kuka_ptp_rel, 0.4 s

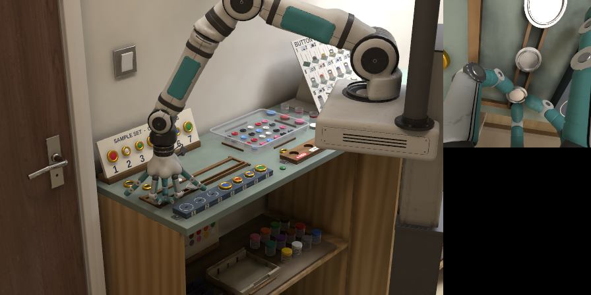R joints -9 62 90 1 28 -106, 611 86 10, 0 0 -100, -41 91 0, 24, tips 0 -22 133, 112 -37 130, 11 16 132, -11 16 132, -110 -36 132. Torso joints 850. Base. Camera -89 1738 955, 28 -87 -40, -95 -30 -1

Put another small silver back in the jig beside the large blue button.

PTP_REL {A1 0.14, A2 -3.30, A3 2.66, A4 -0.10, A5 0.70, A6 2.88}
GRIP(8.6)
SET_thumb({thumb_x 0.0, thumb_y 1.1, thumb_z -1.1})
SET_index({index_x -8.8, index_y 2.9, index_z 7.2})
SET_middle({middle_x -0.4, middle_y -1.0, middle_z -0.7})
SET_little({little_x 8.0, little_y 3.3, little_z 7.4})
